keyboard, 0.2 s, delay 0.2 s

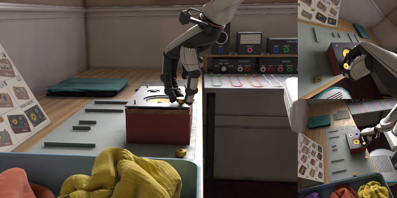R 84 209 920, 0 100 0, -57 0 82, 25, tips 21 43 177, 34 90 178, 9 90 177, -14 57 89, -30 57 79. Base. Camera 347, 0 23 97, 100 2 0

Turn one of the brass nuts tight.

> e1 x10 thumb 1 6 -2 index -1 -2 -1 middle 0 -1 -2 ring 0 0 -1 little 0 0 -1
